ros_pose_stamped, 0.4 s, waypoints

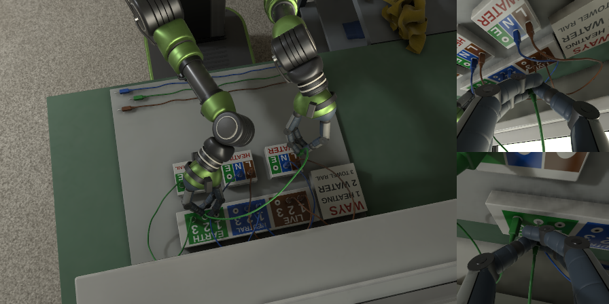R 778 -116 72, 60 -13 -79, -8 97 -22, 0, tips 0 -4 142, 12 -4 141, -12 13 147. L 688 141 164, 58 -19 -79, 55 81 21, 0, tips 0 8 145, 12 3 142, -12 -11 146. Base. Camera 899 -114 992, -27 9 -96, 20 98 4
right_pose: {position: {x: 0.7785, y: -0.1159, z: 0.0725}, orientation: {x: -0.072, y: 0.944, z: -0.092, w: 0.308}}
right_gripper: {position: 0.0000}
right_thumb: {thumb_x: 0.0000, thumb_y: -0.0037, thumb_z: 0.1420}
right_index: {index_x: 0.0115, index_y: -0.0036, index_z: 0.1412}
right_middle: {middle_x: -0.0115, middle_y: 0.0135, middle_z: 0.1475}
left_pose: {position: {x: 0.6884, y: 0.1415, z: 0.1636}, orientation: {x: 0.310, y: 0.894, z: 0.003, w: 0.324}}
left_gripper: {position: 0.0000}
left_thumb: {thumb_x: 0.0000, thumb_y: 0.0081, thumb_z: 0.1446}
left_index: {index_x: 0.0115, index_y: 0.0026, index_z: 0.1419}
left_middle: {middle_x: -0.0115, middle_y: -0.0108, middle_z: 0.1460}
base: {forward: 0.0000, left: 0.0000, turn_left: 0.000}

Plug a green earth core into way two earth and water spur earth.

right_pose: {position: {x: 0.7787, y: -0.1181, z: 0.0567}, orientation: {x: -0.072, y: 0.945, z: -0.093, w: 0.307}}
right_thumb: {thumb_x: 0.0000, thumb_y: 0.0259, thumb_z: 0.1194}
right_index: {index_x: 0.0115, index_y: -0.0201, index_z: 0.1307}
right_middle: {middle_x: -0.0115, middle_y: -0.0207, middle_z: 0.1285}
left_pose: {position: {x: 0.6886, y: 0.1415, z: 0.1634}, orientation: {x: 0.310, y: 0.894, z: 0.003, w: 0.324}}
left_thumb: {thumb_x: 0.0000, thumb_y: -0.0027, thumb_z: 0.1400}
left_index: {index_x: 0.0115, index_y: 0.0053, index_z: 0.1401}
left_middle: {middle_x: -0.0115, middle_y: 0.0112, middle_z: 0.1340}
base: {forward: -0.0005, left: -0.0005, turn_left: 0.000}
